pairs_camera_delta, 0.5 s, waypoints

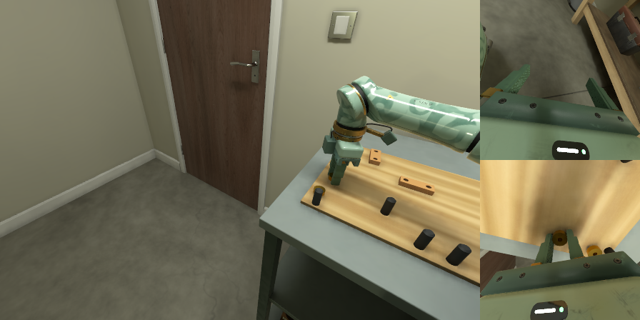R 250 44 579, 0 83 56, -13 56 -82, 26. L -285 940 136, 29 88 -38, -82 2 -57, 110. Base. Head -14 34. Camera 1236, 0 -83 -56

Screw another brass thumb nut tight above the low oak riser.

R: position x=+1 y=-46 z=-32 rotation rx=+0.0 ry=+0.6 rz=+0.5 grip=-26 | L: position x=+0 y=+0 z=+0 | base forward=+0 left=+0 turn_left=+0.0
